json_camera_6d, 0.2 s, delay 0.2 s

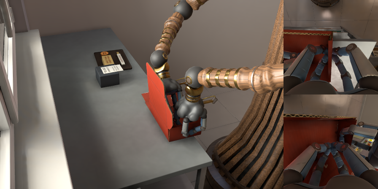R 150 102 1343, 25 96 -14, -48 0 -88, 2, tips 0 -10 180, 11 1 181, -1 11 180, -12 0 180. L 199 160 1283, -2 80 60, 91 27 -32, 11, tips 0 16 173, 16 0 173, 2 -14 172, -14 2 173. Base. Camera 1675, 0 -83 -56
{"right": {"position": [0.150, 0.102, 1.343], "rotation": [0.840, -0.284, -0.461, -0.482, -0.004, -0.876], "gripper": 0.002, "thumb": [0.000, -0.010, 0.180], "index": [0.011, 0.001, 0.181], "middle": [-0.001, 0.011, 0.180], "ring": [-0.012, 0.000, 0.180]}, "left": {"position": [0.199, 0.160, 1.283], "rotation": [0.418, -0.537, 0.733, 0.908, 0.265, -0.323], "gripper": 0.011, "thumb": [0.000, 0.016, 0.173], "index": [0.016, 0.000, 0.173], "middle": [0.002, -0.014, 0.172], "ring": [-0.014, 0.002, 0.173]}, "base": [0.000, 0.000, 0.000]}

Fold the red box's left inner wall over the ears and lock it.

{"right": {"position": [0.157, 0.120, 1.337], "rotation": [0.824, -0.327, -0.462, -0.507, -0.062, -0.860], "gripper": 0.000, "thumb": [0.000, -0.006, 0.177], "index": [0.003, 0.003, 0.177], "middle": [-0.002, 0.003, 0.176], "ring": [-0.005, -0.001, 0.176]}, "left": {"position": [0.199, 0.161, 1.283], "rotation": [0.416, -0.538, 0.733, 0.909, 0.268, -0.319], "gripper": 0.000, "thumb": [0.002, 0.010, 0.170], "index": [0.003, 0.011, 0.166], "middle": [-0.013, -0.001, 0.163], "ring": [-0.002, -0.013, 0.165]}, "base": [0.000, 0.000, 0.000]}
